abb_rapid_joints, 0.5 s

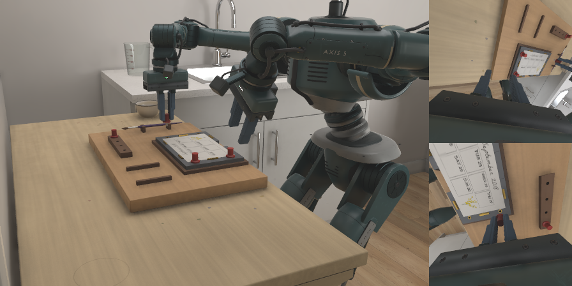R joints 97 26 -90 86 -84 93 -27, 502 -99 112, 1 0 -100, 100 -5 1, 14. L joints 111 58 -105 86 126 -83 23, 491 266 168, -2 -47 -88, -5 -88 47, 40. Torso joints 339. Base. Camera 937 1016 427, -44 -84 -31, -89 46 0
T_ROB_R: MoveAbsJ [97.0,26.3,-89.9,86.1,-84.2,93.5,-26.9], vmax, fine, tool0;
T_ROB_R: g_MoveTo 13.5;
T_ROB_L: MoveAbsJ [111.3,57.9,-104.7,85.8,126.5,-82.9,22.9], vmax, fine, tool0;
T_ROB_L: g_MoveTo 40.0;
Set_torso [339.2];
Set_base [0.0,0.0,0.0];

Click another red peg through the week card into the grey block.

T_ROB_R: MoveAbsJ [95.8,26.9,-90.2,86.6,-84.8,92.4,-26.7], vmax, fine, tool0;
T_ROB_R: g_MoveTo 0.0;
Set_base [0.1,0.0,0.0];
